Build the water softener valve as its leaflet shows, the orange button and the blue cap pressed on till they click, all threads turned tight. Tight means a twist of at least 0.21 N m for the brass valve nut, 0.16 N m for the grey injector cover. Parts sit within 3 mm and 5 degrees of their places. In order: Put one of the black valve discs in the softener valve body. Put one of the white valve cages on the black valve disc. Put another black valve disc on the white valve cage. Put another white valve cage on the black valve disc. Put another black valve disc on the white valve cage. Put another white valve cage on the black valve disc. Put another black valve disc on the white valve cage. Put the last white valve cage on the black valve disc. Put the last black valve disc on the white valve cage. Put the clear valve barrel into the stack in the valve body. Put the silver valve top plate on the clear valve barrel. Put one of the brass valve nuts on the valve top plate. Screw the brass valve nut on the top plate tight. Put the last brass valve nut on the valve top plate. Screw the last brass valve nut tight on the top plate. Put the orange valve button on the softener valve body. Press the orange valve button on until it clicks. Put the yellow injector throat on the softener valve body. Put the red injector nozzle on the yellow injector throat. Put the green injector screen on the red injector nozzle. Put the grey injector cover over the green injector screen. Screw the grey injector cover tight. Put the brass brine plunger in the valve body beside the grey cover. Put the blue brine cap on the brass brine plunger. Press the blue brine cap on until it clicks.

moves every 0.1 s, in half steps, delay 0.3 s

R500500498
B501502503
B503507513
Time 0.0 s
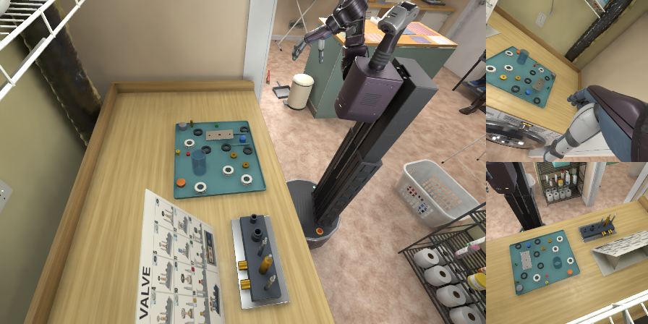C549 R568593461500600500400500510081t513490603i518589604m503590605r489590602l476588586e613544523

B506515526
B510523538
B512530550
B514536560
B515540567
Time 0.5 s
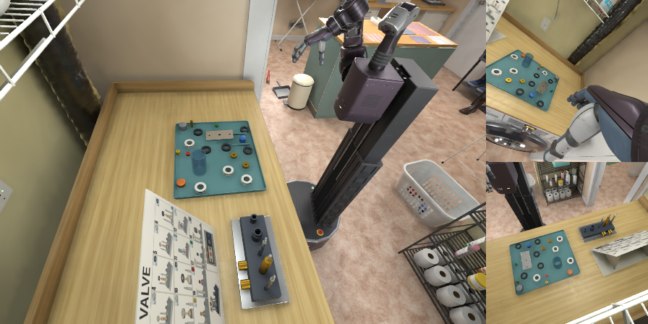C549 R566593451500600499400500503081t513490603i518589604m503590605r489590602l476588586e606544515

B517543573
B517546577
B518548579
B517546577
B516544574
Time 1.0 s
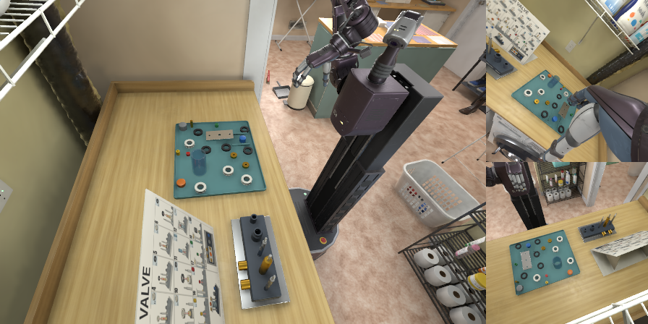C549 R563593408500600500402500478081t513490603i518589604m503590605r489590602l476588586e586544481

B515541568
B514537562
B512530552
B510524542
B508517529
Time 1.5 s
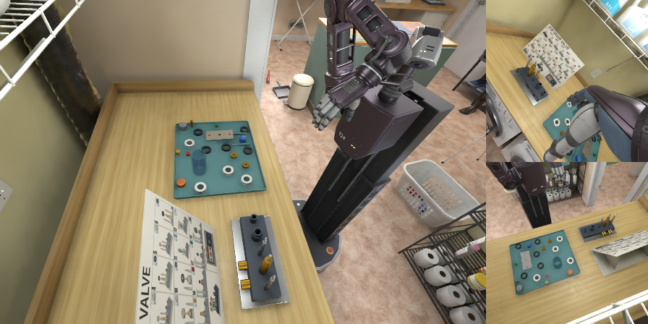C549 R572594364500600500411500454081t513490603i518589604m503590605r489590602l476588586e576545442

B504509516
hold
hold
hold
R502500500
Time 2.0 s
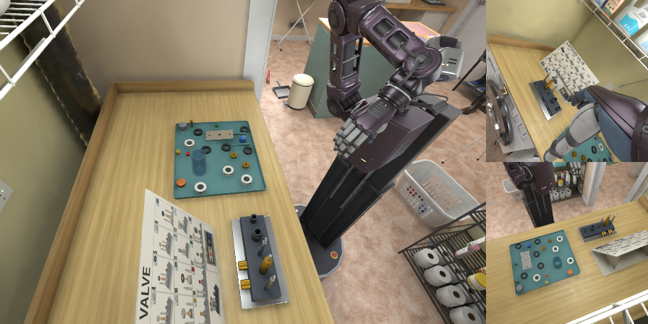C549 R579594349500600500416500445081t513490603i518589604m503590605r489590602l476588586e574545427

hold
hold
hold
hold
hold
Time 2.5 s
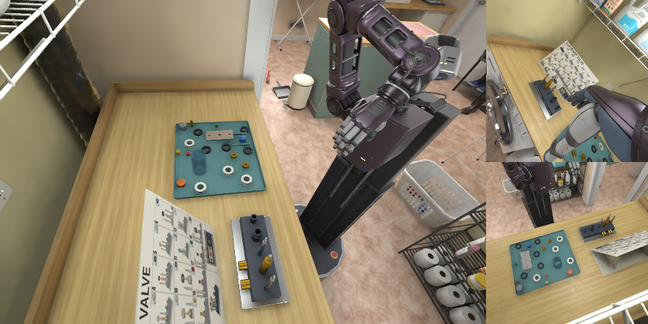C549 R578594350500600500416500445081t513490603i518589604m503590605r489590602l476588586e574544427

Rr500499500
Ri501500500r500485501l500495502
Ri502500500m501500500r501459492l503472506
Rm502500500r502447467l506450491
Rr502461457l506451467
Rr501483465l502471461
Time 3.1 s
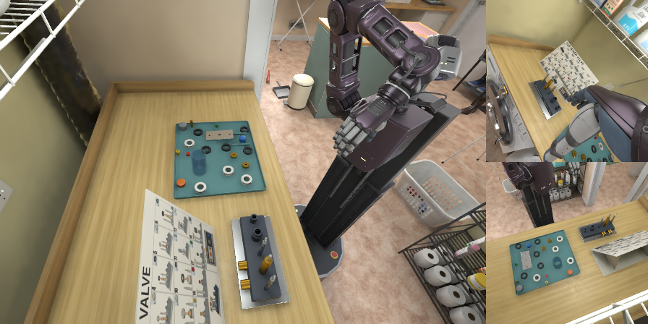C549 R578594350500600500416500445081t513490603i518589604m503590605r490581603l477585587e574544427

Rl501494472
Rr500499494l501501491
R498500500t500504501i500495501m500495500r500500496l500501496
R475502509500496500500t500512501i500487501m500488500
R447506519500492500500t500511501m500488500
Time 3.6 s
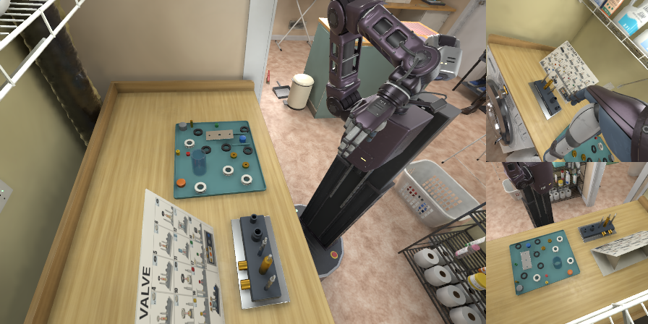C549 R578594350500600500416500445081t513489603i520589604m505590605r491533559l482532552e574544427

R418512526500488500500t500506500i500495500m500495500
R400520530500484500500t500504500i500498500m500496500l501500500
R396524529500484500500t500508501i500496500m500496500r500500499e433546552
R398528528500484500500t500502500i500498500m500497500e441548550
R402530529500484502500t500509500i500497500m500496500l500500499
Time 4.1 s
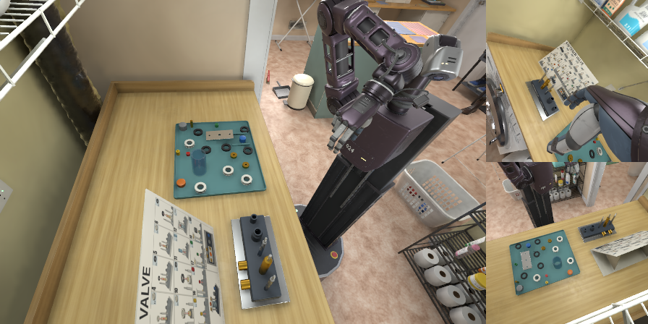C549 R566595355500600500420500440065t513500604i520577605m505578605r491533556l482533550e562551436

R402532531500486502500t500498500i500501500m500501500l500501500
R401536536500486502500t500498500m500501500l500500501
R401538538500486500500l500500501
R406538541500488500500e470556545
R408540542500490500500
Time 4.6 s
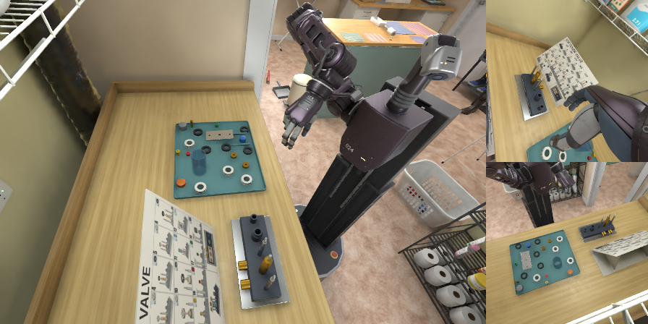C549 R539603363500600500429500429055t513506605i520574605m505575605r491533555l482533550e547565449

R413540544500490502500
R413544546500488502500
R414546551500490502500
R417548555500492500500e490548533
R421548556500492500500e493542528
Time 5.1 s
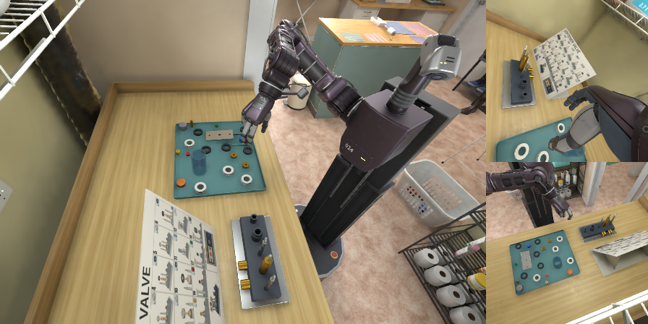C549 R514614375501600500438500422059t513504605i520575605m505576605r491533555l482533550e541580460

R426550557500492502500e495542525
R428552561500494502500
R431554563500494502500
R433554566
R436556570502496502500
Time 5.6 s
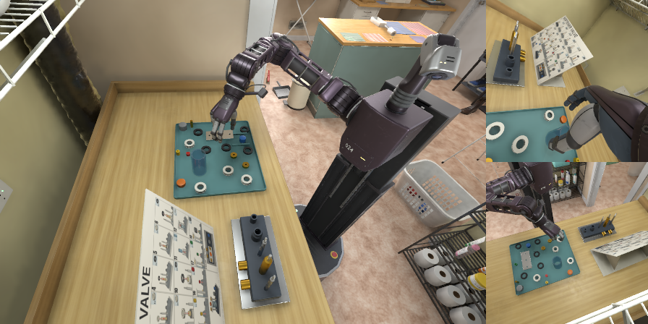C549 R493627390501600500444500417059t513504605i520575605m505576605r491533555l482533550e539592467

R441558573
R447558574500498500500
R454560576e500528510
R457562580500498502500e500528508
R463560581e497530507
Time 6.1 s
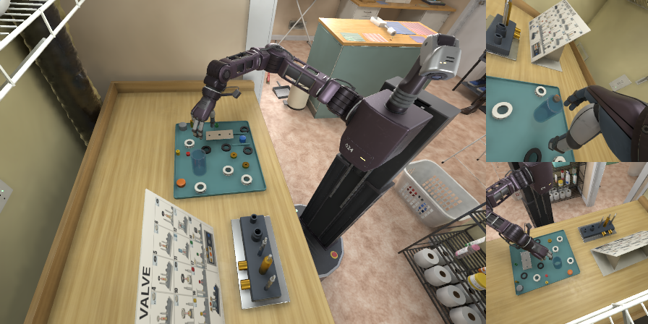C549 R475642408501600500447500415059t513504605i520575605m505576605r491533555l482533550e538602471

R469562581e499532506
R475564582e499532504
R484564583e499530504
R493550569
R501536547
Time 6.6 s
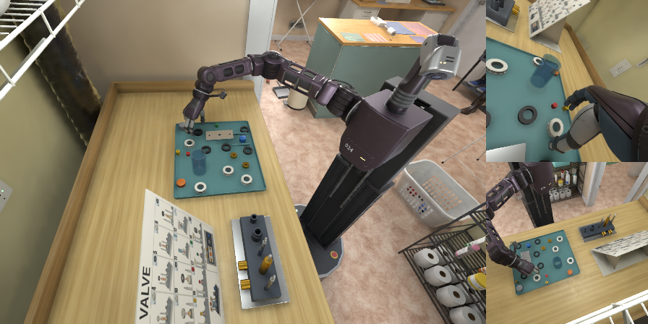C549 R465658430500600500448500415059t513504605i520575605m505576605r491533555l482533550e538610472

R505518524
R504508507
hold
hold
hold
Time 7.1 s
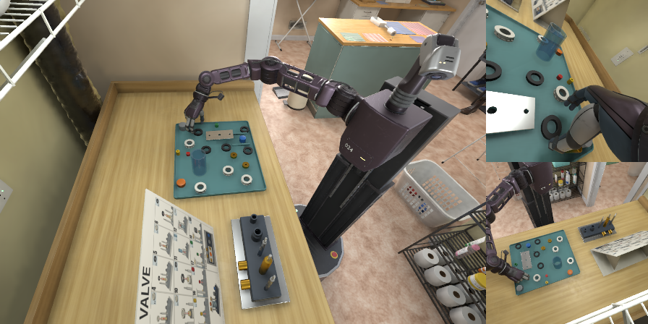C549 R463669443500600500448500415059t513504605i520575605m505576605r491533555l482533550e538614474

hold
hold
R504498497
R506496497
hold
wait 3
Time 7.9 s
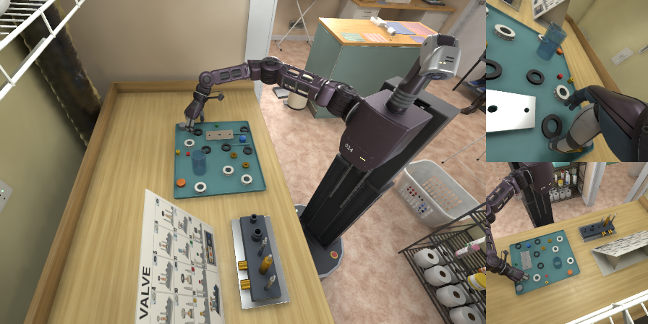C549 R463669443500600500448500415059t513504605i520575605m505576605r491533555l482533550e538614474

R504502497
R504506497
R504510499
R502510500
R502510498
R502510498
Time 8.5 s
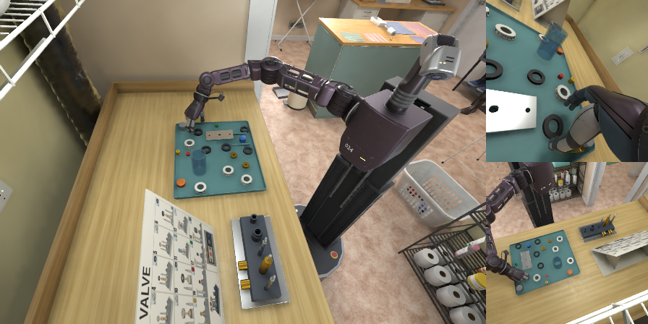C549 R464670443500600500448500415059t513504605i520575605m505576605r491533555l482533550e538615474

R504510499
R504508499
R504508499
R502510498
R502510498
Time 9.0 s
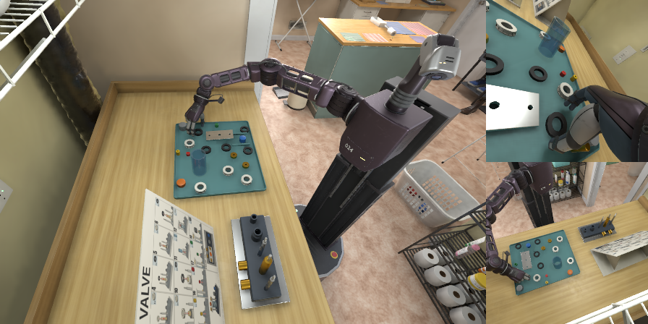C549 R464673443500600500448500415059t513504605i520575605m505576605r491533555l482533550e538616474

R502510498
R504508499
R504508499
R504498499
hold
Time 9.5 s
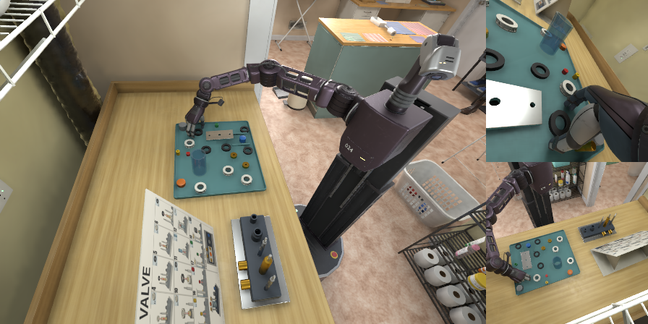C549 R463676443500600500448500415059t513504605i520575605m505576605r491533555l482533550e538617473

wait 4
Rt500501500i500498500m500498500
Rt500503500i500496500m500495500
Ri500496500
Rt500503500i500497500m500496500
Rt500500499i501500500m500499500
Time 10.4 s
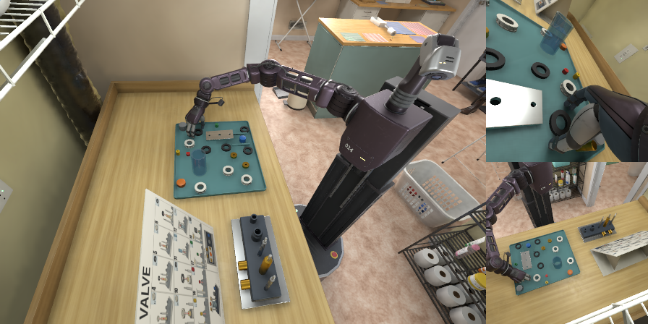C549 R464676443500600500448500415057t513504605i520573605m505575605r491533555l482533550e538617473

Rt500505500i500497500m500497500r500501499l501500499
Rt500510499i500495499m500495499r500500498l501500498
Rt500513499i499493499m500493499r500500497
Rt500501500i500498500m500498500r500500501l500500501
Rt500503501i500496501m500496501
Rt500501500i500500501m500500501l500500501
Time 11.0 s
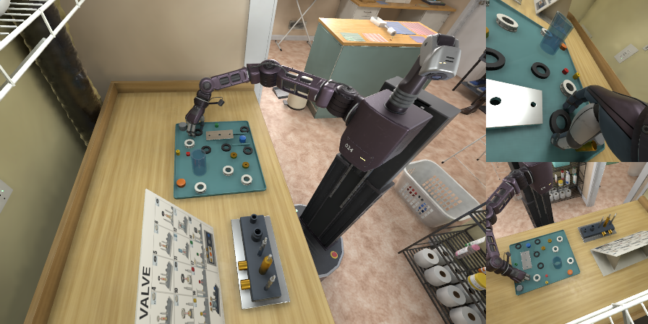C549 R464676443500600500448500415040t513514604i520566605m505567605r491533554l482533549e538617473

Rt500507500i500497500m500497500r500500499l500500499
Rt501511498i500495499m500496499r500500497l500500498
Rt501511498i500494499m500495498l501500498
Rt501512498i499492499m500493498r500500498l501500498
Rr500500498l501501498
Rr500500498
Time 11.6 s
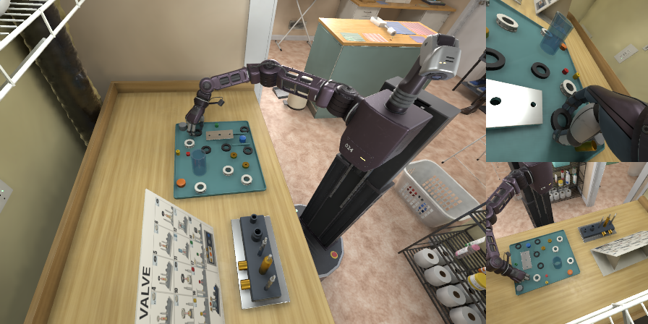C549 R464676443500600500448500415036t513516605i520565605m505565605r491534553l482533549e538617473

Rr500500498l500500498
hold
Ri500494499r500500498l500500498
R507480493
R511454482
R521434459500502500500r500501498l500501498
R531428431
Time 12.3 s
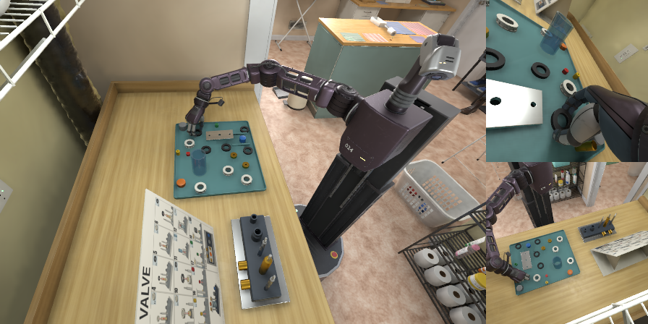C549 R464675443500600500448500415035t513516605i520564605m505564605r492533550l482533545e538616473

R538434413
R540440404
R542446400500502500500e496468489
R543448398m500494499r500501500l500501500
R545452397
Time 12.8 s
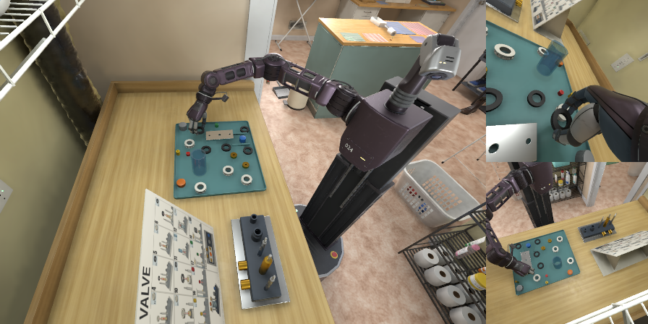C549 R470660428500600500447500415035t513516605i520564605m505564605r492534547l482534543e540610476

R545456397500502498500
R545458395
R547460395498502500500i499494499r499501499e483464454
R547464395498502500500e484460448
R547466395500504500500e484462440
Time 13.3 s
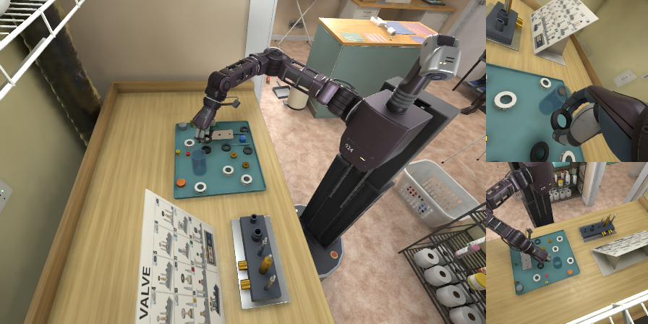C549 R480647402500600501446501416035t513516605i520564605m505564605r492535547l481535543e537602469

R548468393e484464430
R548468393498504500500e490460427
R547472395
R549474395500504500500
R548476393500504500500
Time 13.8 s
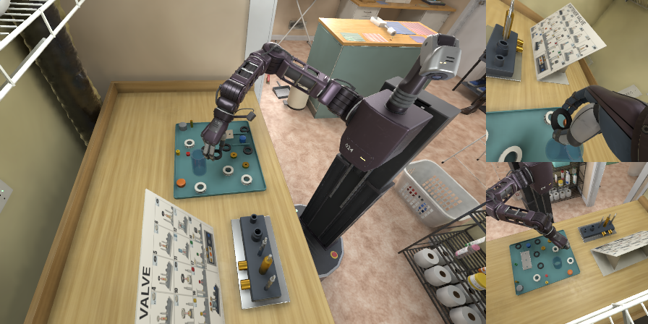C549 R492638374500600501444501417035t513516605i520564605m505564605r491536547l481535543e533591452

R548480393500504500500e506470407
R550482392498504500500e512472404
R551484394498504500500e518478403
R553486394498504500500
R553490394500504500500
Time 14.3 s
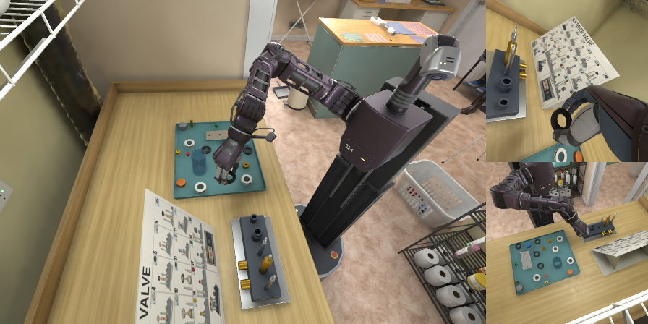C549 R503633346501600501441501419035t513516605i520564605m505564605r491536547l481535543e533583428

R553494394500506502500
R555498394
R557504395498504500500e547510399
R558508399498506500500
R551510419
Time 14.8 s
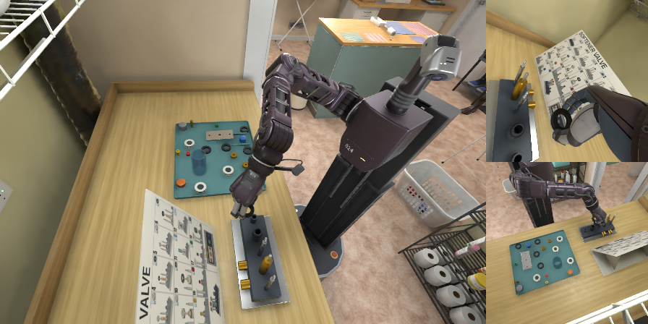C549 R516630318500600501437501422035t513516605i520564605m505564605r491536547l481535543e540583401

R543512441e531528441
R524508469498502500500e512526467
R508504488e502518487
R502502500e497508496
hold
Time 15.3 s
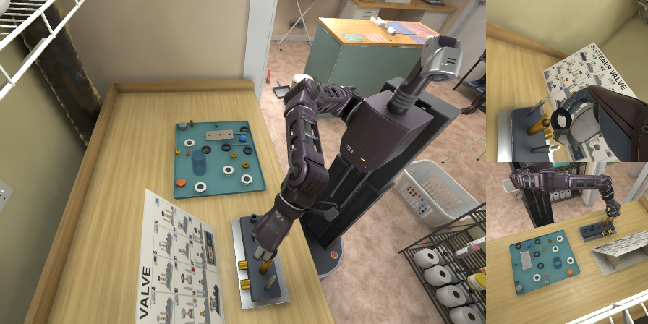C549 R528633297501600500435501424035t513516605i520564605m505564605r491536547l481535543e550588382

hold
hold
hold
hold
R501500504
